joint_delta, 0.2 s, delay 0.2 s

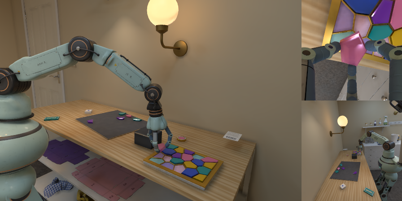R joints 59 60 64 5 47 38, 347 -584 92, 7 -11 -99, -17 -98 9, 49, tips 0 -30 146, 30 18 146, -28 17 146. Torso joints 321. Base. Camera -324 -1010 493, 79 57 -23, 59 -81 2

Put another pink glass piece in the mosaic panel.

R499498503499499501486t500508498i489493497m511496497 B499440500
